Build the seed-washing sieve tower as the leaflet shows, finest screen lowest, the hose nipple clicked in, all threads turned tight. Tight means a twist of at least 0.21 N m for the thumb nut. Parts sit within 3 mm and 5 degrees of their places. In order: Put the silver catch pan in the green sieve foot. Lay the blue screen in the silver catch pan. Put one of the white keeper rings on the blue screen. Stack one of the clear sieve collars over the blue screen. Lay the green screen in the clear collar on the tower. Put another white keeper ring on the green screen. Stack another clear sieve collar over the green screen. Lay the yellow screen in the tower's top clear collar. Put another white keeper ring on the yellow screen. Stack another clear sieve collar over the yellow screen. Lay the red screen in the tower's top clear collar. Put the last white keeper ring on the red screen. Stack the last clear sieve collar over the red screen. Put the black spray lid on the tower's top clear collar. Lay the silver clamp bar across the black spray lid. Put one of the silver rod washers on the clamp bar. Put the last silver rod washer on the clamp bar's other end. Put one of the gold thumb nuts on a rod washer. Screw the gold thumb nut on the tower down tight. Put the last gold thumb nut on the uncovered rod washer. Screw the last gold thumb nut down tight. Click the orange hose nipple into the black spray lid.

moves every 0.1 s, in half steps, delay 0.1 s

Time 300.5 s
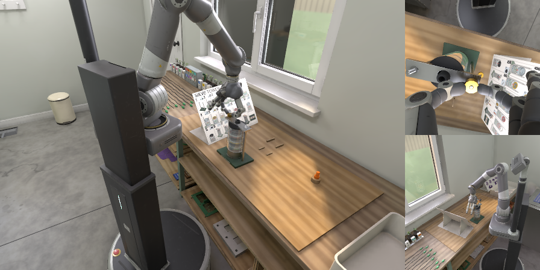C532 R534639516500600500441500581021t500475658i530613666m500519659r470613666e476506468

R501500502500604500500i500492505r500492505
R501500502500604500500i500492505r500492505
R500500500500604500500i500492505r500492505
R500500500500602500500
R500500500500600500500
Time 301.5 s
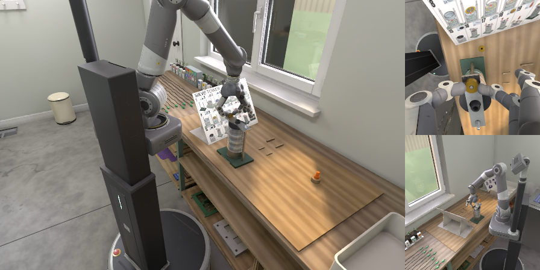C532 R535639516499600500597501524021t500475658i530598675m500519660r470598675e473505474

R500500500500570500500
R500500500500538500500t500513494m500481490r500498501
Rt500505498i500501500m500492497r500501500
Rt500499500i500503499m500501500r500502499
R501500502500494500500t500498500m500502500r500502499
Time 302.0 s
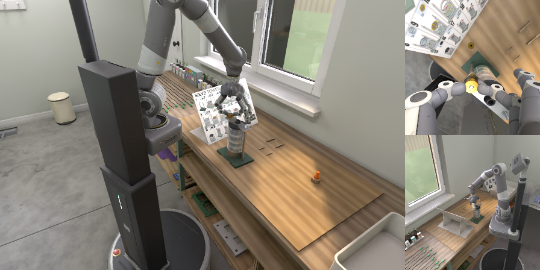C532 R535639516500600500596500470021t500475658i530596676m500520660r470596676e472505476

R501502502500484500500t500496500m500503500
R498502501500452500500t500495500m500504500
R498502501500418500500t500494500i500512493m500507500r500513493
R500500500500402500500t500497500i500516490m500507500r500517490
R501500502500398500500t500499500i500516490m500504500r500516490e508502487
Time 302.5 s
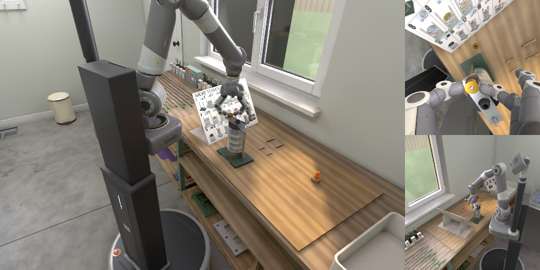C532 R535639516500600500600500506030t500471658i530600674m500524660r470600674e472505476

R498500501500400500500t500501500i500515489m500501500r500515489
R500500500500400500500i500511491m500499500r500512491
R498500501500400500500i500509493r500509493
R498500501500398500500
R498500501500398500500e509502484
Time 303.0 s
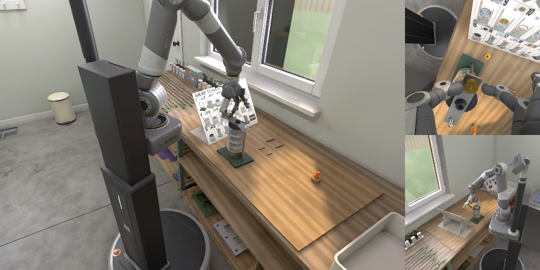C532 R535639517500600500552500586034t500470658i530622659m500528660r470623658e474505473

R498500501500400500500r500501499
R499500498500400500500
R499500498500400500500
R499500498500400500500e510504479
R497500499500400500500
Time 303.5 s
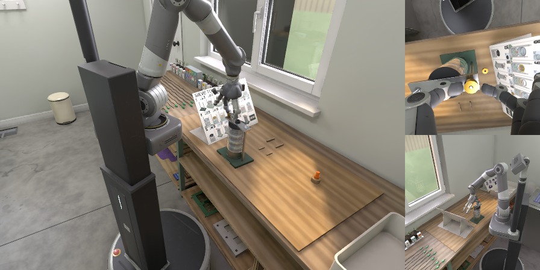C532 R534639517500600500468500595034t500470658i530624657m500527660r470624657e476506469

R499500498500400500500
R499498498500404500500t500503500m500497500
R500500500500436500500t500511500m500490500
R502500499500476500500t500503499i500499501m500494498r500498502
Rt500499500i500500499m500498500r500500499
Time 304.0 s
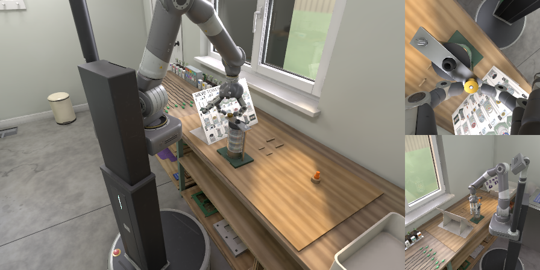C532 R534639516500600500404500529029t500473658i530624657m500525660r470625657e478507464

Rt500500499i500499500m500496499r500499500
R498500501t500507496i500497503m500487494r500496504
Rt500508496i500494505m500486494r500495504
R500500500500504500500t500507497i500493506m500490496r500493506
R500500500500538500500
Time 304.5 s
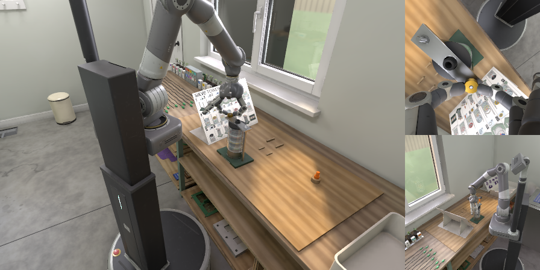C532 R534639516500600500404500527022t500474657i530623658m500519659r470623658e478507464

R501500502500580500500m500490496
R501500502500598500500t500508497i500503498m500489495r500503498e491496518
R501500502500602500500
R501500502500602500500
R501500502498602501500
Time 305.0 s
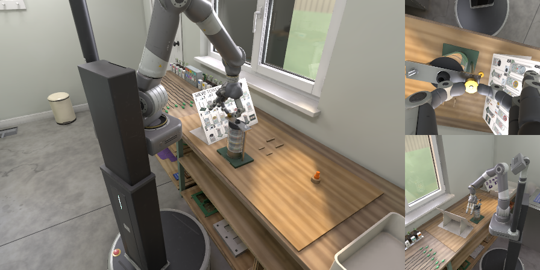C532 R534639517500600500443500582021t500475658i530613666m500519659r470613667e476506468

R500500500500602500500
R502502499500600500500
R500502500500602500500i500499500m500488494r500499500
R500502500500602500500
R500500500500600500500t500509496i500499500m500486493r500499500
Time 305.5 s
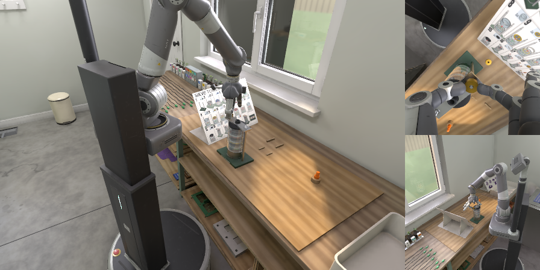C532 R535639517500600500536500593021t500475658i530615665m500519660r470615665e474505473

R500500500500600500500t500510496i500495503m500485493r500495503e499500503
R500502500500602500500i500492505m500484492r500492505
R499502498500598500500t500511495i500492505m500483492r500492505
R500502500500572500500i500494504m500482491r500494504
R500502500500538500500t500509496i500497502m500485493r500497502
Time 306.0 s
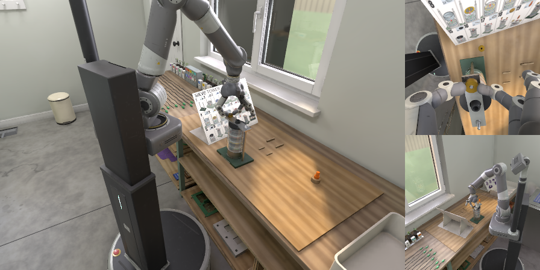C532 R535639516500600500597500524020t500475658i530608669m500519660r470608669e473505475

R500502500500514500500t500503499i500501500m500494498r500501500
Rt500499500i500503498m500501500r500503498
R498502501500494500500t500498500m500502500
R498502501500484500500t500496500m500504500
R500502500500454500500t500495500m500504500
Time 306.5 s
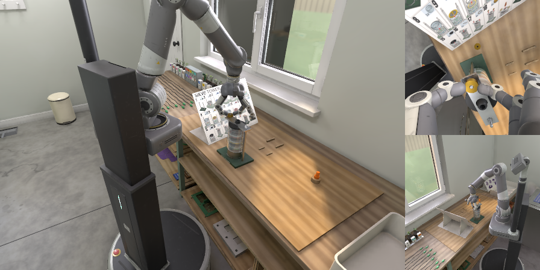C532 R535639516499600500600501507022t500475658i530607670m500520660r470607670e473505475

R500500500500422500500t500495500i500508495m500507500r500508495
R499500503500408500500t500498500i500512492r500512492
R498500501500406500500i500513491m500503500r500513491
R498500501500406500500i500509493r500509493e506502487
R500500500500408500500i500505496r500505496
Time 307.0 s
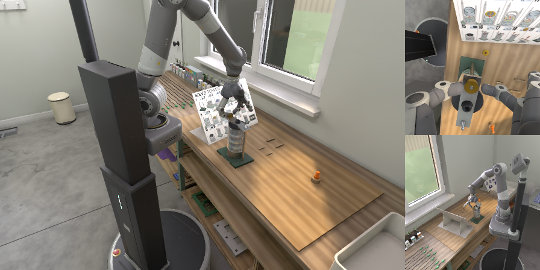C532 R535639517499600500573500569034t500470658i530619662m500527660r470619662e474505474

R500500500500408500500i500503497r500503497
R498500501500410500500t500504500i500502498m500497500r500502498
R497504499500442500500t500511500i500502498m500490500r500502498
R500508500500478500500t500504499i500502498m500495498r500502498
Rt500507496i500499501m500488494r500499501
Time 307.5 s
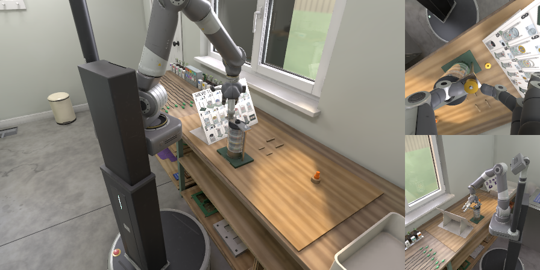C532 R534639517500600500503500600028t500473658i530622660m500524660r470622660e475506471

R501504502t500510494i500496504m500483489r500495504
Rt500512494i500493506m500481489r500493506
Rt500514494i500492506m500480490r500492506
Rt500514494i500492506r500492506
R502502503500512500500i500493505r500493505
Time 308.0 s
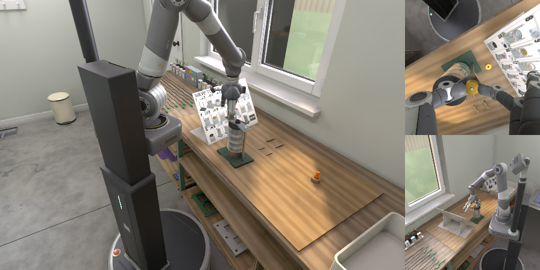C532 R534640516500600499501501600021t500476656i530615665m500520658r470615665e476506471

R502502503500524500500i500494504r500494504
R502502503502530499500r500497502
R502502503502530499500i500497502r500498501
R502502503500530500500i500497502r500497501
R502502503500530500500
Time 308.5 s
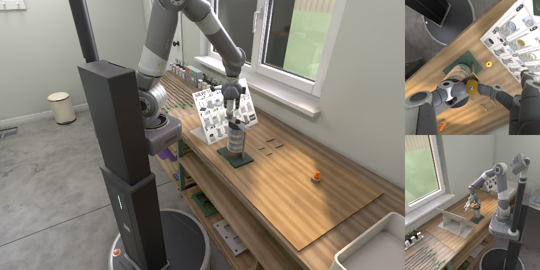C532 R534640516500600500520500598021t500476657i530607671m500520658r470607671e475506472

R501502502500532500500i500499500r500496502
R501504502500532500500r500494503
R501504502500530500500i500499500r500493504
R503502501502530499500i500496502
R503502501502530499500
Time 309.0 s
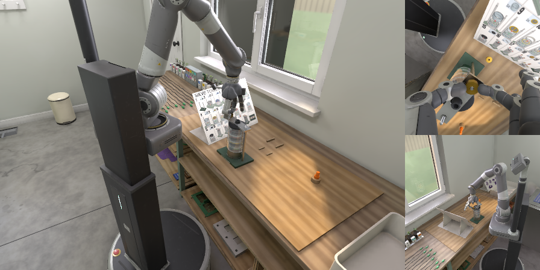C532 R534640516500600499545501589021t500476657i530604672m500520658r470600674e475506473

R503504501500532500500i500495503r500498501
R503504501500532500500
R503502501500530500500
R503502501500532500500
R503504501500532500500
